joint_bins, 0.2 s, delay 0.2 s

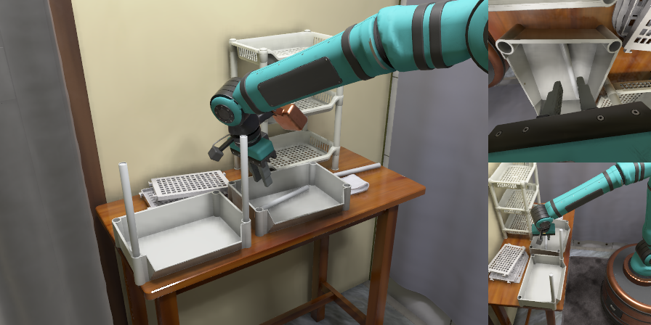R joints -25 8 108 -21 69 107, 666 200 95, 10 -33 -94, 96 28 0, 26. Camera -232 623 598, 84 -35 -42, -40 -92 -3

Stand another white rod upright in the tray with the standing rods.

131 132 135 126 118 130 61
